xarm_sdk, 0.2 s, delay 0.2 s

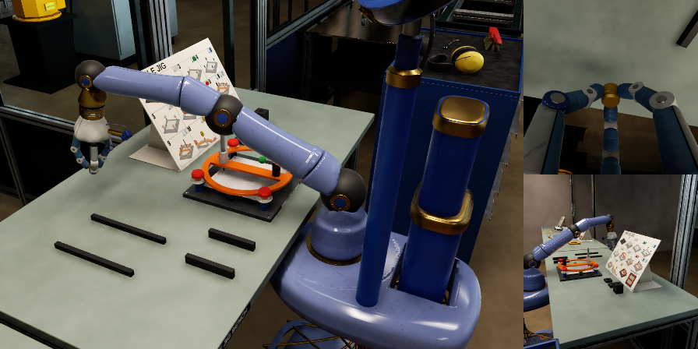R 688 173 89, 17 5 -98, 24 97 9, 18, tips 0 -17 147, 15 9 147, -14 8 146. Base. Camera -182 974 747, 36 -77 -53, -90 -43 0
arm.set_servo_cartesian([687.5, 172.7, 89.2, 174.9, 8.6, 165.5])
arm.set_gripper_position(109)
arm.move_thumb(0.0, -17.5, 146.7)
arm.move_index(15.0, 8.6, 146.9)
arm.move_middle(-14.5, 8.2, 146.3)
base.move(0.0, 0.0, 0.0)

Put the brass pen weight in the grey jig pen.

arm.set_servo_cartesian([684.8, 171.4, 110.2, 175.0, 8.5, 165.5])
arm.set_gripper_position(18)
arm.move_thumb(0.0, -7.0, 141.7)
arm.move_index(1.5, -0.3, 139.4)
arm.move_middle(-2.1, 1.8, 139.5)
base.move(0.0, 0.2, 0.0)
